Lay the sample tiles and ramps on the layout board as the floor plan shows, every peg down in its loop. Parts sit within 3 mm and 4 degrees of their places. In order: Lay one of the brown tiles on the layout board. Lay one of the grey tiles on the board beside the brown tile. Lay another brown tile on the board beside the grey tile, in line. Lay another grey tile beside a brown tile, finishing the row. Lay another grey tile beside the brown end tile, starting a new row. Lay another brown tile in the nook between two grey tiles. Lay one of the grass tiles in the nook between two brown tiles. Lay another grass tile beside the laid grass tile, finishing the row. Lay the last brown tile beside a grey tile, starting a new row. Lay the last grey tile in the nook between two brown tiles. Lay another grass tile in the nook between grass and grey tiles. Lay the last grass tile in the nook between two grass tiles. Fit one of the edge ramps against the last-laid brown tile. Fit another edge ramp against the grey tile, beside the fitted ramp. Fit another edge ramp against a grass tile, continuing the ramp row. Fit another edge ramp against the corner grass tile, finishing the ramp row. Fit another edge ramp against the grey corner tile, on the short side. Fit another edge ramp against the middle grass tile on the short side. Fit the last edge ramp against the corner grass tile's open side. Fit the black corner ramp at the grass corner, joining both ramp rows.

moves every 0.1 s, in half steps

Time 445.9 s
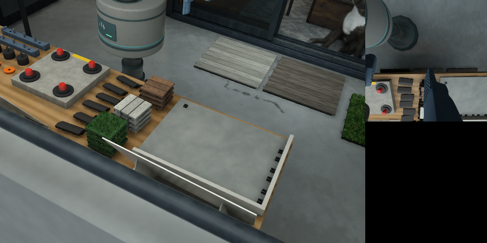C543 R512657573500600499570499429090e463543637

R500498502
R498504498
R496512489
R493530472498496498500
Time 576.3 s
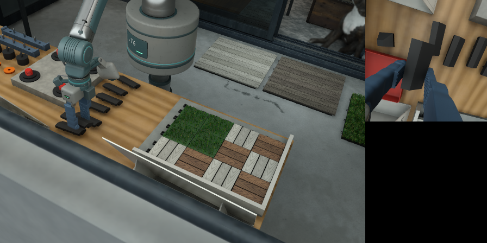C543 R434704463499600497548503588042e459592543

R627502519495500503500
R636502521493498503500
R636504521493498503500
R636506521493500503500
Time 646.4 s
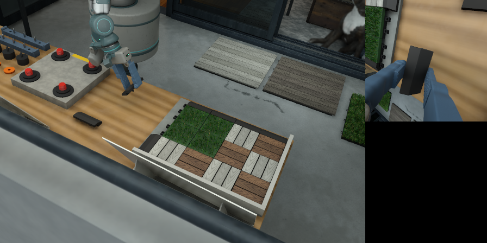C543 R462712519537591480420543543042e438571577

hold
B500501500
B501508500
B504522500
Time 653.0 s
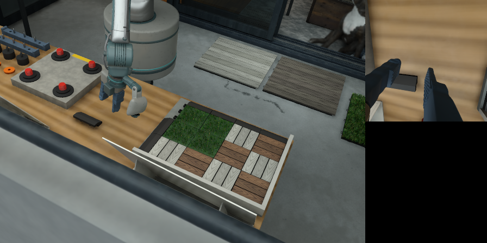C543 R451714489488599510578516440053e461576540

R471498504495416493500
R471496504498416491500
R468496506500414492500
R470498506500414492500
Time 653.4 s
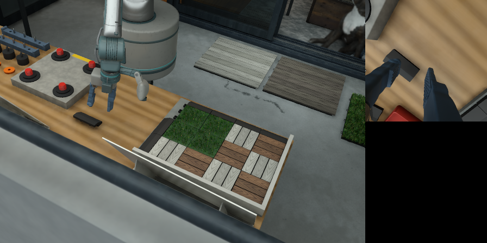C543 R445714489490599501599510497053e456573543

R470498506500416492500
R470496506502416492500
R470496508504414493500
R468498508506416493500
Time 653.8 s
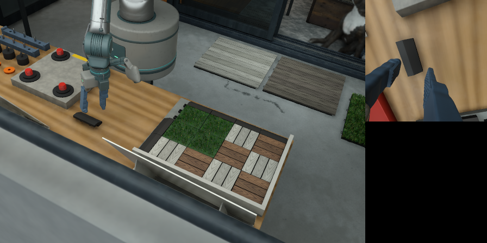C543 R439714490496600497583505556053e450571544

R464498507505426495500
R464500509505440497500
R468506508502462498500
R476512507502482500500
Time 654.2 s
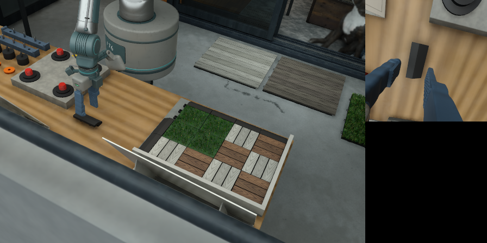C543 R431715491500600500551500586053e444573544

R487508505
hold
hold
R502514502
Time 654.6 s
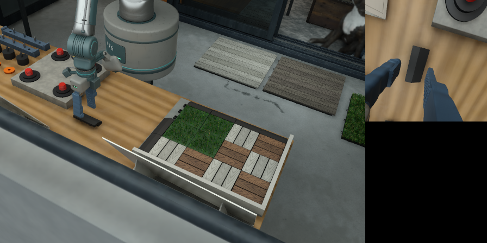C543 R430716492500600500549500587053e443574543

R502530500
R502544500
R500546502
R500536502498500500500
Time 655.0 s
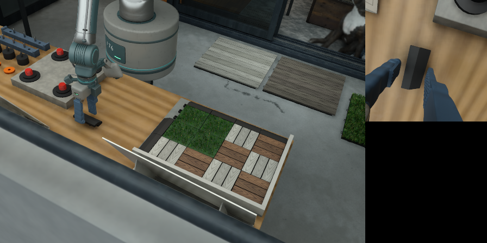C543 R430725491500600500549500587053e442580539

R500520502
R500506502
hold
hold
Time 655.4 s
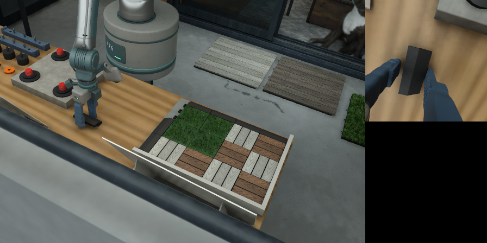C543 R430728491500600500549500587053e442582537

R500496502500500500460
R500496502500500500460
R500498502500500500460
R502498502500500500460
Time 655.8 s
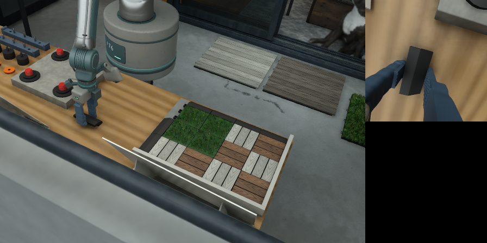C543 R430728491500600500549500587042e442582537

R502498502500500500490
R500498502500500500490
R500498502500500500490
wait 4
R501484504
R503470505
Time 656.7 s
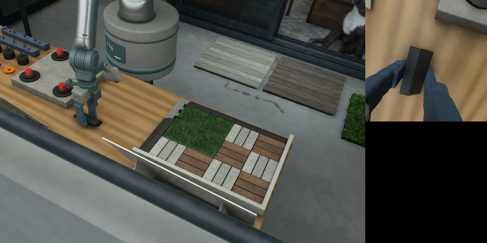C543 R430727491500600500549500587042e442581538

R519458508498508500500
R538456512498518500500
R546466513497538504500
R544480515497558504500
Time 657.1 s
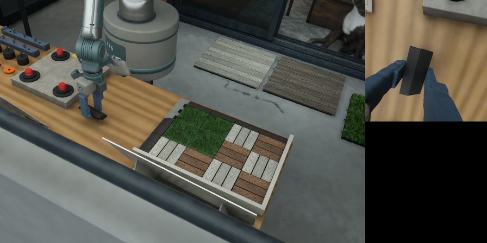C543 R436719493499600499561502579042e447574542

R538490514495574505500
R535492511495582505500
R532494513496584507500
R532494513498586508500
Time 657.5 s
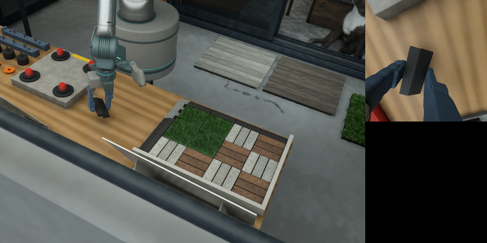C543 R444718495493600498594507533042e454572543

R534496513498586508500
R534498513498586508500
R534498515500586508500
R534496515502586509500
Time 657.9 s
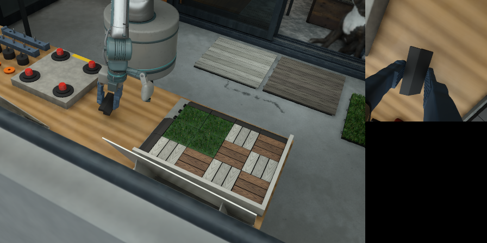C543 R451718497488599504595513471042e460573542

R534496515505584507500
R534498515505586507500
R536498515505586505500
R538496516505586505500
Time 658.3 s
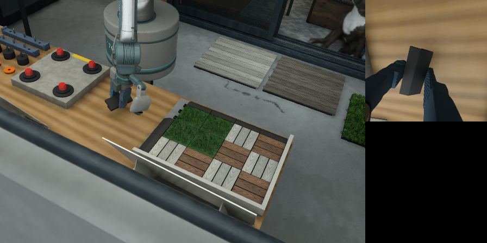C543 R458718500489598515559519421042e464575540

R538496516507586504500
R538498516508586502500
R538498514508584500500
R538496514508584500500
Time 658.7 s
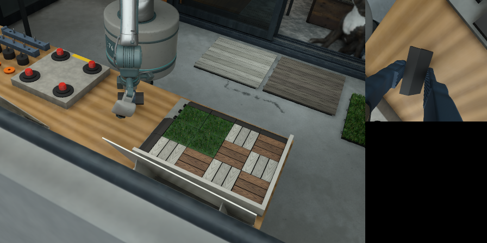C543 R466718502500597524501524403042e465577539

R538496514509586498500
R538496512507586497500
R539496510507586495500
R541496510505584495500
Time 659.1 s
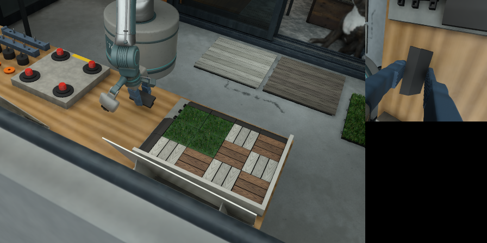C543 R475718504518595524444530423042e463577539

R541496510506584493500
R539496508504586493500
R537496508504586493500
R535496507502584492500
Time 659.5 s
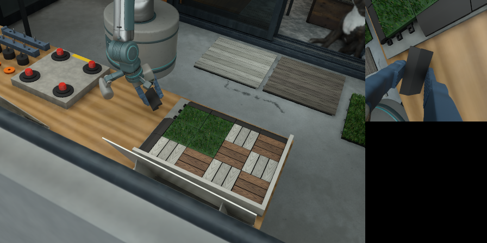C543 R483718505534593511411536471042e462574542

R537496508500582492500
R538496506500580492500
R539496508498572491500
R539498510497562493500
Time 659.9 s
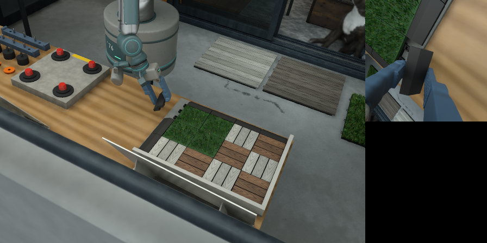C543 R491718506540591489412541524042e465570545

R533502509498542498500
R529506508498522500500
R517506506498508498500
R507502506
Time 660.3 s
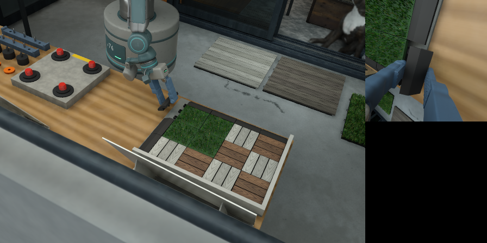C543 R497719507538590480420543541042e470570545

R501498504500500500500
hold
R502496502500502500500
hold
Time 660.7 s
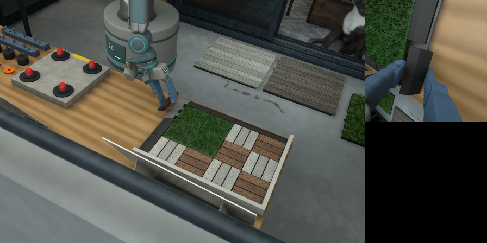C543 R497719508538590480420543542042e470570545

hold
R507502497
R514506491
R524514484
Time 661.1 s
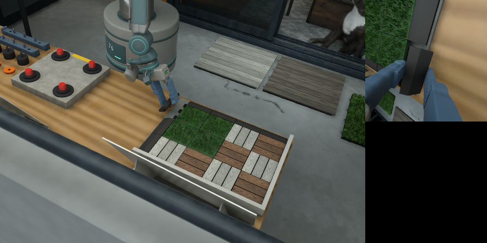C543 R499720506538590480420543542042e471571545

R526518483
R521516488
R509510494
R502508498
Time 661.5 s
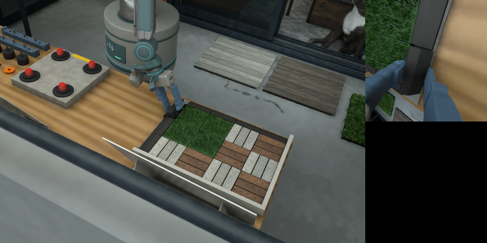C543 R503724503538590480420543542042e474575542

R500506498500500500511
R500502500
hold
hold
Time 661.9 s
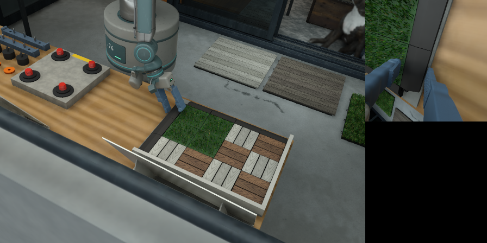C543 R503725503538590480420543542053e474576541

hold
hold
R497484504
R497466505
R497436504
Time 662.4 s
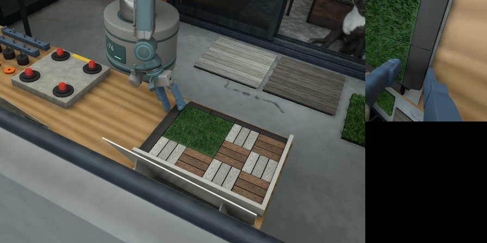C543 R502722503538590480420543542053e474573543

R494418499500498502500
R478420487500486502500
R460438476502472502500
R446462467502450502500
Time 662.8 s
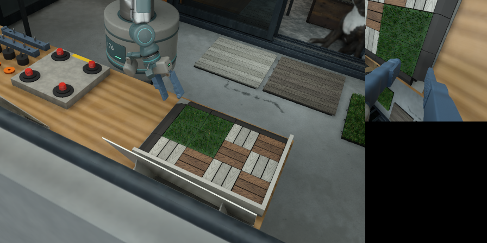C543 R498707500538591483416542534053e469564552

R440482463501430504500
R441494470500418508500
R444498474500412508500
R446498475498412508500
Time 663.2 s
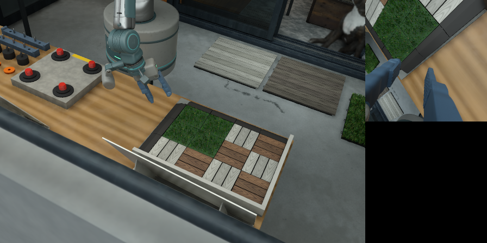C543 R486704493537593506409538483053e462569546

R444498472498412508500
R444496472496412507500
R445496471494414507500
R447496471493414505500
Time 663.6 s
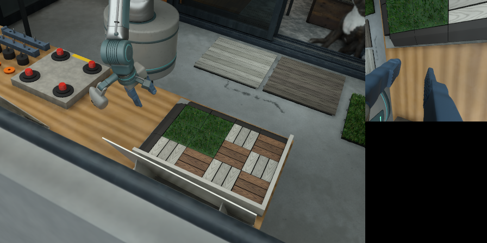C543 R474704486522595523436532431053e461577539

R447498471493414505500
R445498469491412504500
R446498467491412502500
R447496467492412500500
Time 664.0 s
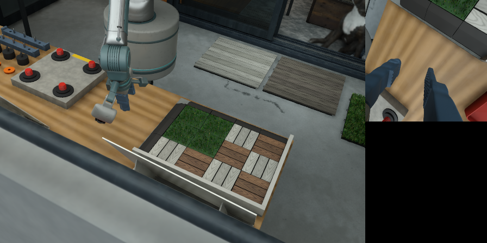C543 R462704479503596526490526404053e461581535

R447496467490414500500
R446496465490414498500
R446496465493414496500
R448496463493414496500
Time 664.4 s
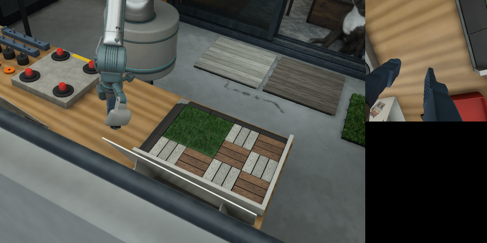C543 R450704471490598518550521416053e459583534

R448496463493412494500
R448496465493412494500
R448496465495414493500
R450496465495414493500
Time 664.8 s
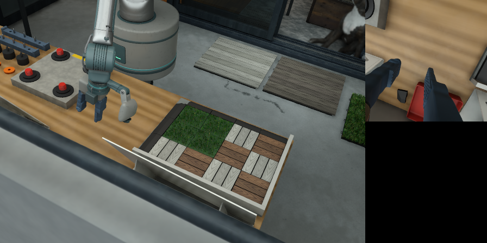C543 R439703463486599506591515462053e455583535

R452496466498412491500
R452496466500412492500
R450496465500414492500
R450496465502414492500
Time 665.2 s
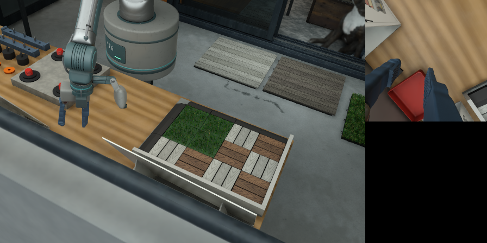C543 R429703456491600498597509525053e448585534

R452494466502412492500
R451496468504412493500
R449496467503414495500
R446502465505422495500
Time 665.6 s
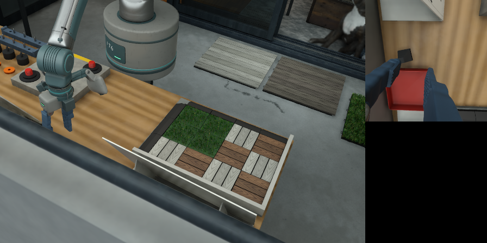C543 R418703448498600497563503578053e440593530

R444510462505432497500
R449536469502452498500
R464560478500472500500
R480560490500488502500
